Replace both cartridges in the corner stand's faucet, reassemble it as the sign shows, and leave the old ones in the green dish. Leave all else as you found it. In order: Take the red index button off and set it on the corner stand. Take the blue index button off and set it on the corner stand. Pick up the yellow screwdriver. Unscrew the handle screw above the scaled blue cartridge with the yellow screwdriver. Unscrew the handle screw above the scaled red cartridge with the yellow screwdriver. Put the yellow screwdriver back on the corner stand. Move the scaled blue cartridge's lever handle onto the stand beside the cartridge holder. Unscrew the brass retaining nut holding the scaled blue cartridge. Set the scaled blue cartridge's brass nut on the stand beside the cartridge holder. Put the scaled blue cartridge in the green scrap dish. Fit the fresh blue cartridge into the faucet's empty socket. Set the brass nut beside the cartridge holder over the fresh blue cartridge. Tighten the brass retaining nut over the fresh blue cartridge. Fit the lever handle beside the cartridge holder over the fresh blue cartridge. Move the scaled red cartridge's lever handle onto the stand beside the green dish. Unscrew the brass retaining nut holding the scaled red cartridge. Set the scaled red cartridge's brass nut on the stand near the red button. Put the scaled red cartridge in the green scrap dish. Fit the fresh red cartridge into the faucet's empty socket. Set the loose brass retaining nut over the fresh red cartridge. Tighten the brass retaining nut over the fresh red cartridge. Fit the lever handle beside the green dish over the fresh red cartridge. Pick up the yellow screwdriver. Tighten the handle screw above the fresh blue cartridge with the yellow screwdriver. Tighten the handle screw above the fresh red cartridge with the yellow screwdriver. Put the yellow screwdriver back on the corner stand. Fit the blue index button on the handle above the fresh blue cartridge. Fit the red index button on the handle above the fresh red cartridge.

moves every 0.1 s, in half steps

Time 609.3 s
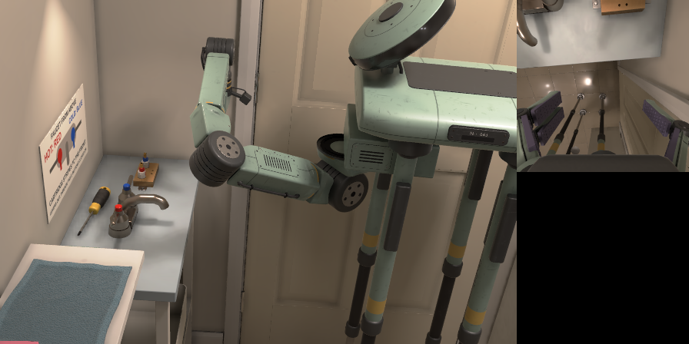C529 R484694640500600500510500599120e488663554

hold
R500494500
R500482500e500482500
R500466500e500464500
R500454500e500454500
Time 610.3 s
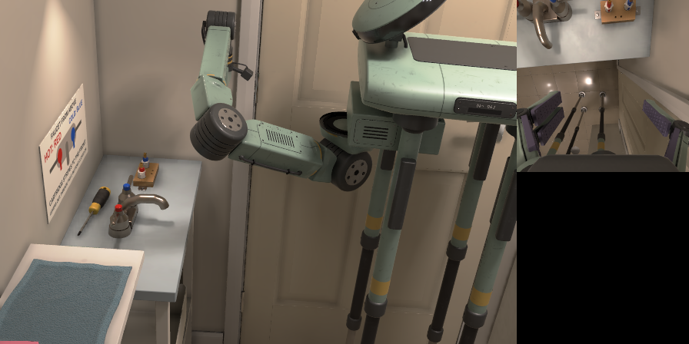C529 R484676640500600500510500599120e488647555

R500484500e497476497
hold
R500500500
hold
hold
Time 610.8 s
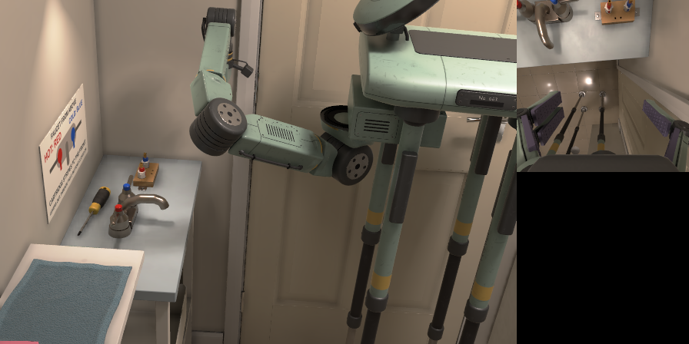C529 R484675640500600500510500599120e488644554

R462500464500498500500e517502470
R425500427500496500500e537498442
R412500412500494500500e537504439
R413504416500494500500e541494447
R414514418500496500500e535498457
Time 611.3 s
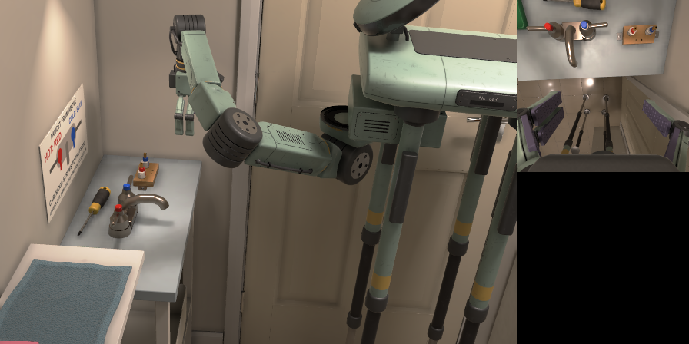C529 R464676621501600500506499600120e496644542

R418522420498496501500e521516466
R424530426498494501500
R431536435e515512477
R446536449500498503500e518494482
R455534454500496503500e514498486
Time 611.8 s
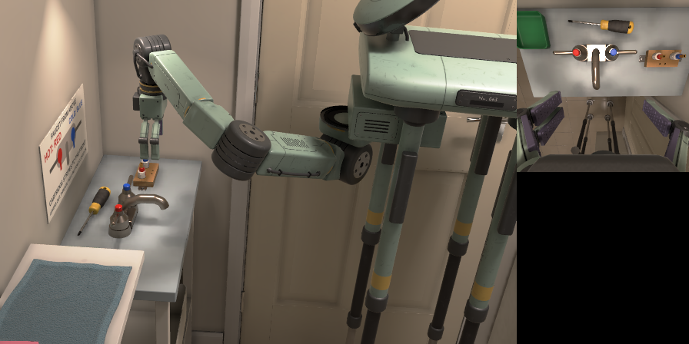C529 R446684603500600500503500600120e500647535

R466530466e503510492
R472526474e499516493
R483516483
R489510491
hold
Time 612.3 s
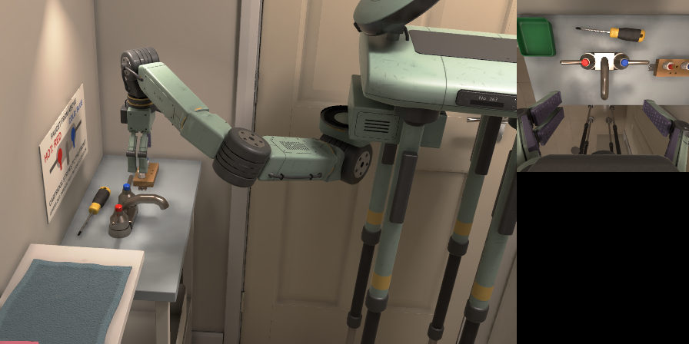C529 R441689598500600500502500600120e501650533

hold
hold
hold
hold
R491510492500500500460
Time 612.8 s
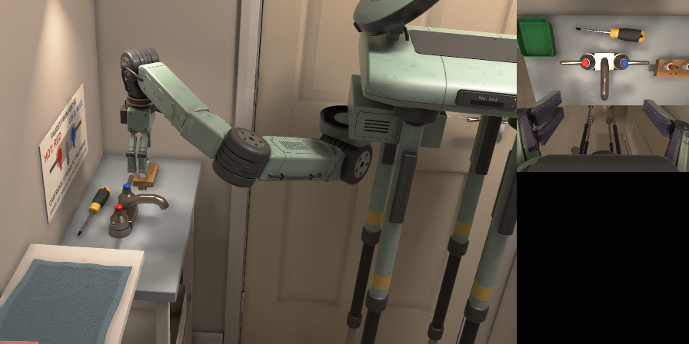C529 R440689598500600500502500600120e501650533

R481522484500500500460
R476528481500500500460
R477526483500500500460
R477526483500500500460
R477526483500498500460
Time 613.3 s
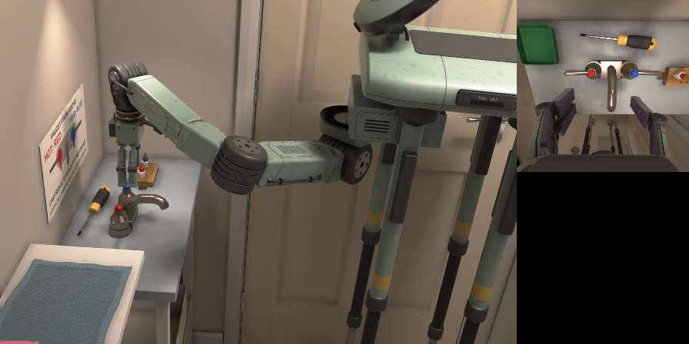C529 R434697593500600500502500600084e500654533

R477526483498500501460
R479524481498500501460
R479524481500500500463
R477524483
R481520487
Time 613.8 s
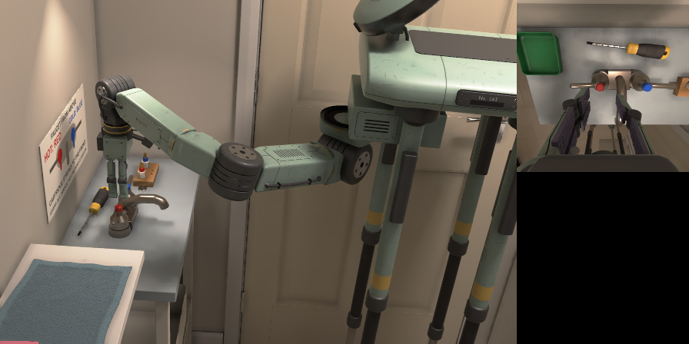C529 R428704588500600500502500600039e498658533

R489512491
R495506494
R499506498
R500522500
R501538502
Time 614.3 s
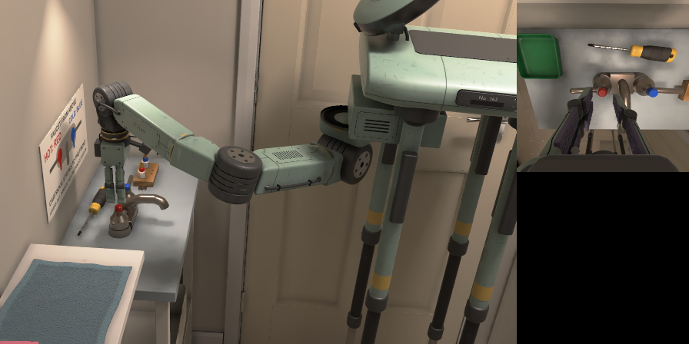C529 R427708587500600500502500600034e498660533

R500540500
R500532500
R500522500
R500514500
hold
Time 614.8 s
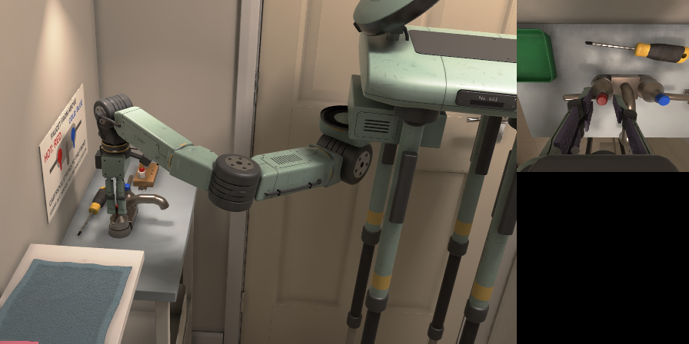C529 R427715587500600500502500600034e498663532

hold
R500500500500500500466
hold
hold
hold
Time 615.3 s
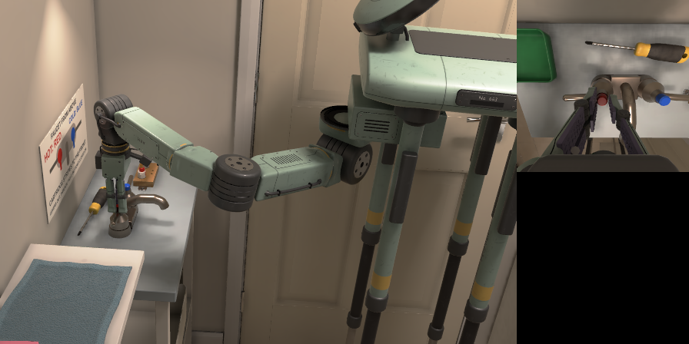C529 R427715587500600500502500600017e498664532

hold
hold
hold
hold
hold
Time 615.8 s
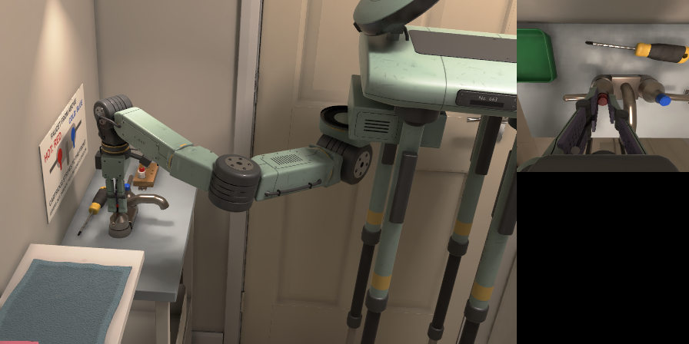C529 R427715587500600500502500600016e498664532

hold
R500484500
R503468500
R519456497
R540470492
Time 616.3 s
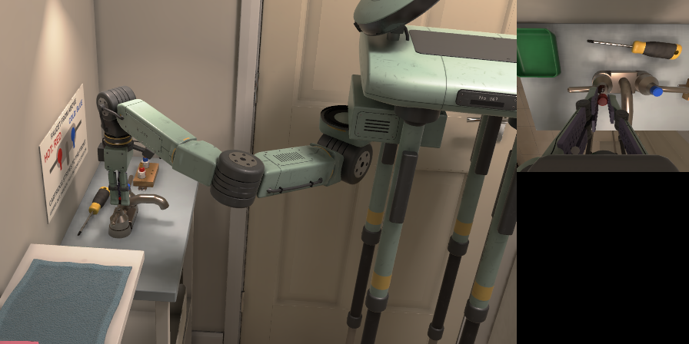C529 R430709587500600500502500600015e499661531

R572504483
R597534478
R578558484
R539576493
R512580498
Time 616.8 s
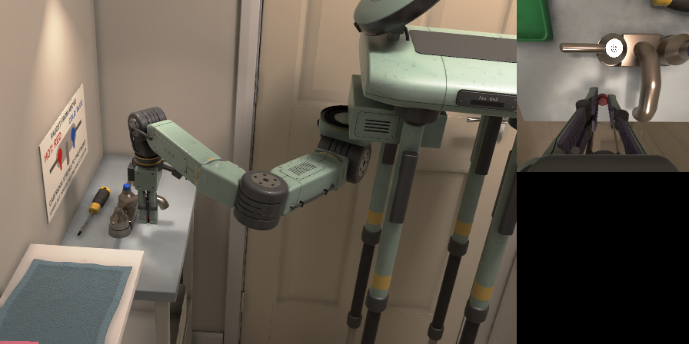C529 R447722583500600500502500600015e511666520

R503570500
R500546500
R500528500
R500512500
hold
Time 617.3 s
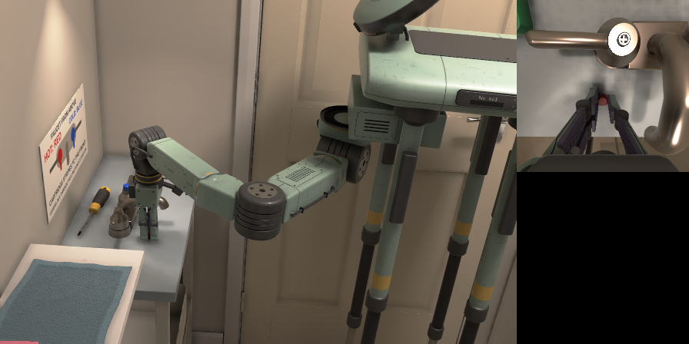C529 R447731583500600500502500600015e511671519

hold
R500500500500500500514
hold
hold
hold
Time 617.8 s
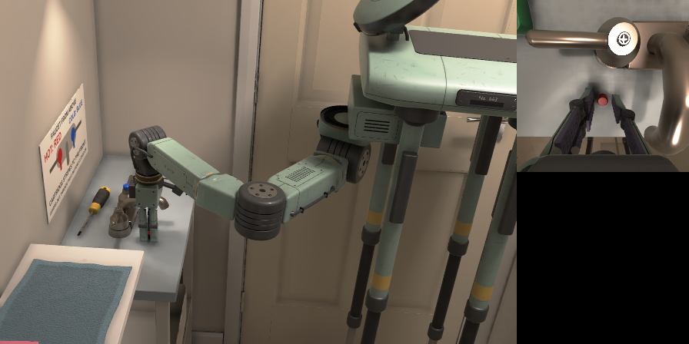C529 R447731583500600500502500600030e511671519

hold
hold
R500462500
R500422500
R500408500
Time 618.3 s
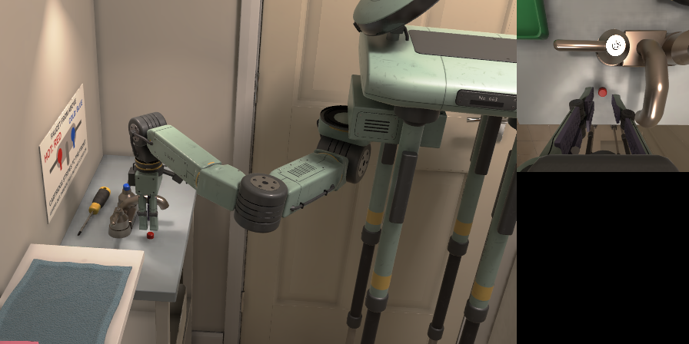C529 R447720583500600500502500600030e511667520

R497416505500500500504
R479430531
R461450559
R444474585
R437494596
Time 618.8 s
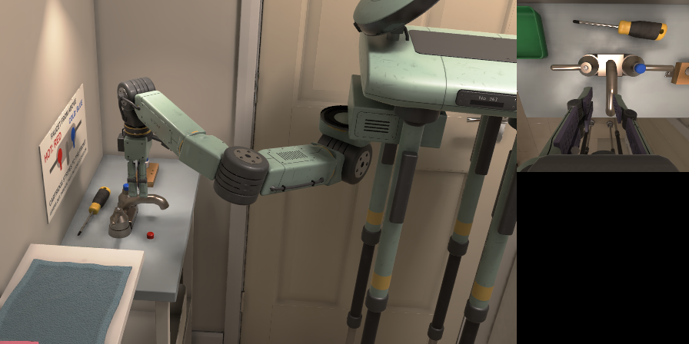C529 R437706598500600500502500600034e501658530

R437510596
R445522584
R464532554
R484536521
R497530503
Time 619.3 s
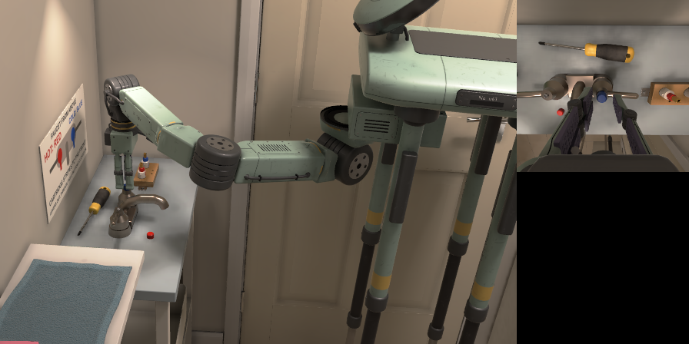C529 R427713613501600500502500600034e487660546

R500520497
hold
R500504500500500500466
hold
R500500500
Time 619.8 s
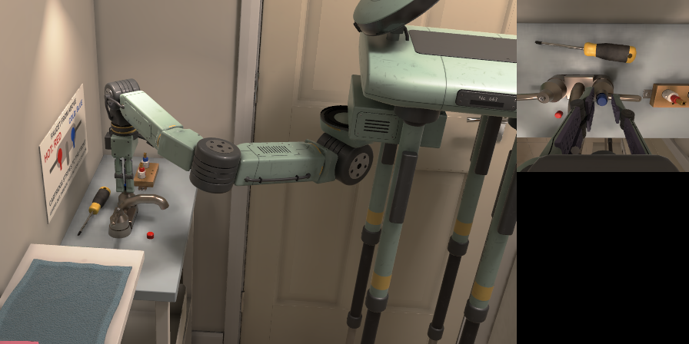C529 R427715613500600500502500600025e487662545

hold
hold
hold
hold
hold
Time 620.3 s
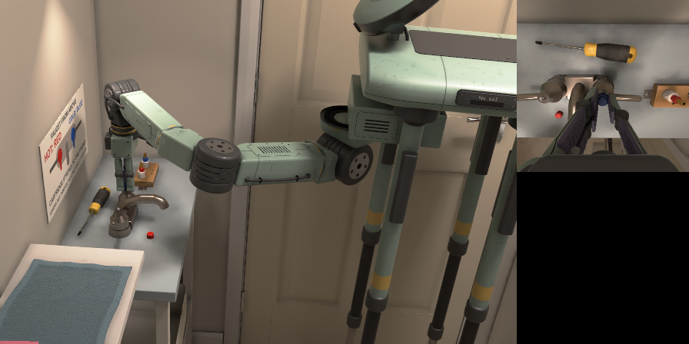C529 R427715612500600500502500600016e487662545

hold
hold
R500484500
R504468502
R518458503
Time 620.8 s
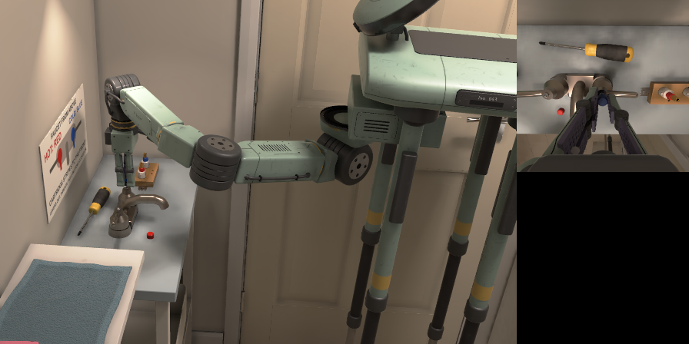C529 R428710613500600500502500600015e487660546

R539476506
R574504513
R598530516
R577558513
R539576506
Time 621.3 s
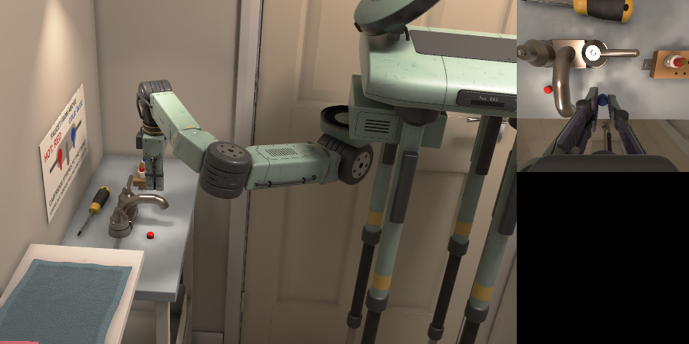C529 R447717616500600500502500600015e492660538

R513580502
R503568500
R501548502
R501528502
R500512500
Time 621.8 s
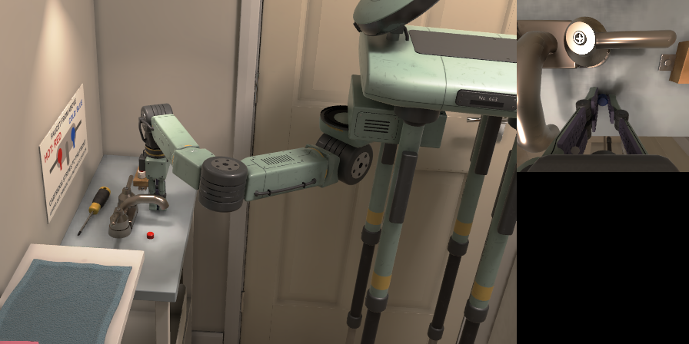C529 R447731616500600500502500600015e492668537

hold
hold
hold
R500500500500500500514
hold
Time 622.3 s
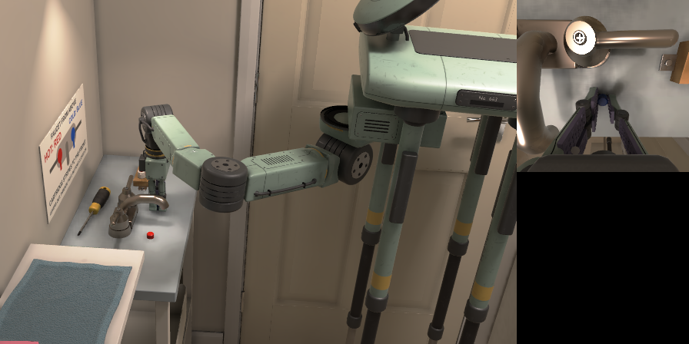C529 R447731616500600500502500600018e492668537

hold
hold
hold
hold
hold
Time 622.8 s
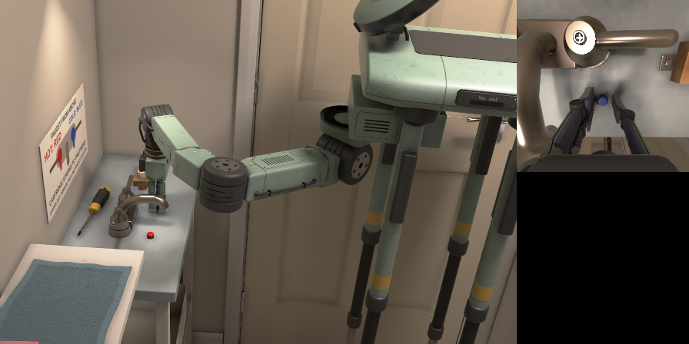C529 R447731616500600500502500600030e492668537

hold
R500462500
R500424500
R497408500
R493418501500494500520
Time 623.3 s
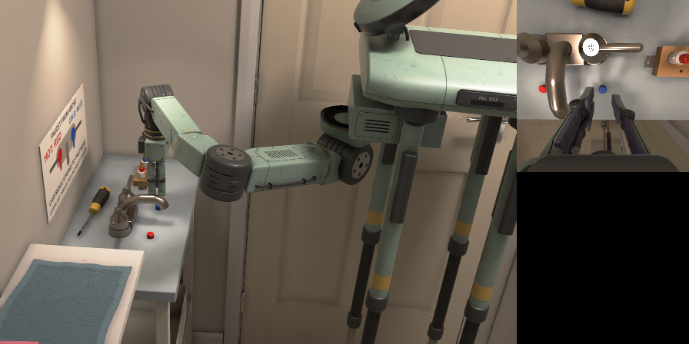C529 R447716616500600500501500600030e493662538

R473438502503470500500
R452462502506442500500
R435484500507424502500
R426496500508416503500
R422500501508414506500
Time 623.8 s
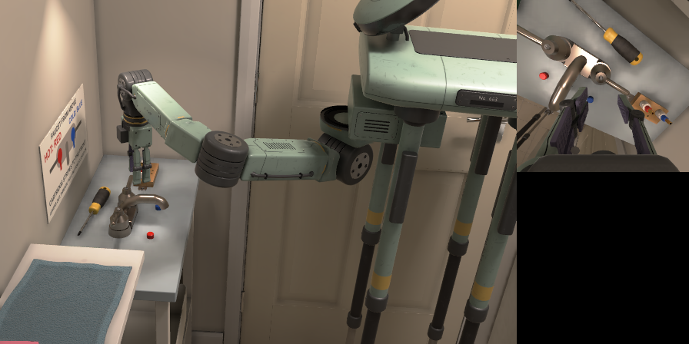C529 R431708616497600505442494582050e491656542

R422502501506412508500
R425502501505414509500
R428502501504416507500
R442512500502432509500
R456524501501448507500
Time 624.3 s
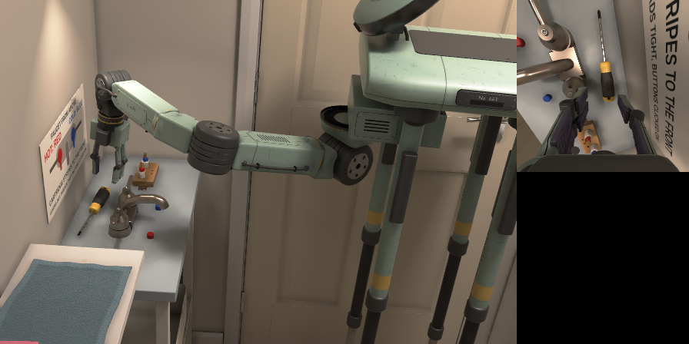C529 R413710616487599503403487522050e486654551

R476532500501472504500
R489532499
R497526500
R500516500
hold
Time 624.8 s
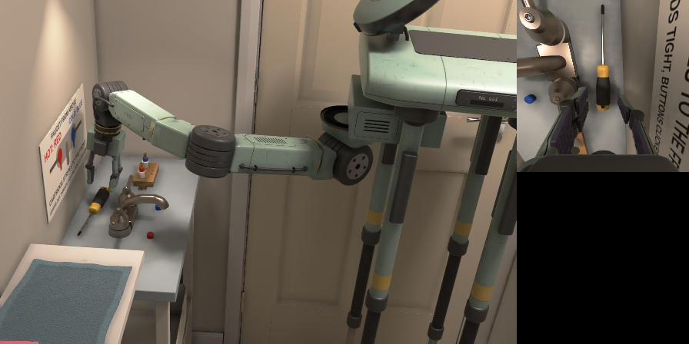C529 R411717616486599502402486514050e484657552

hold
hold
R494532502500498500500
R491564505
R491564505
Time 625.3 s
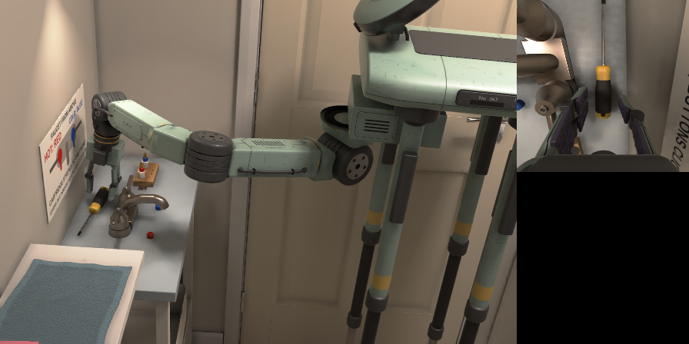C529 R409726617486599502402486513050e483661553

R493540501
R497524500
R498514501
hold
R500502500
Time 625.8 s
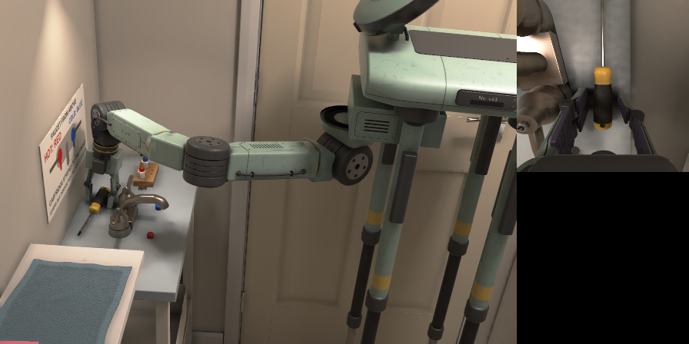C529 R409730617486599502402486513050e482664553

R500500500500500500469
hold
hold
hold
hold
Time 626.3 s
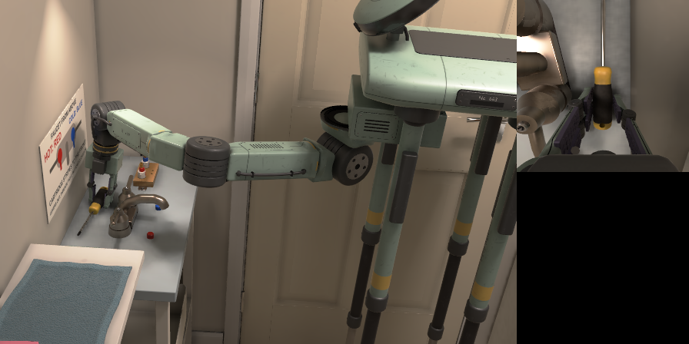C529 R409730617486599502402486513032e482664553

hold
hold
hold
hold
hold
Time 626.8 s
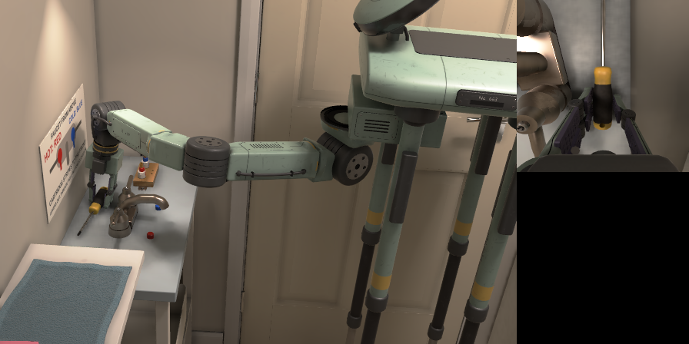C529 R409730617486599502402486513031e482664553

R500452500
R502404499
R504380502
R514394507500506500500
R549426529502530496500
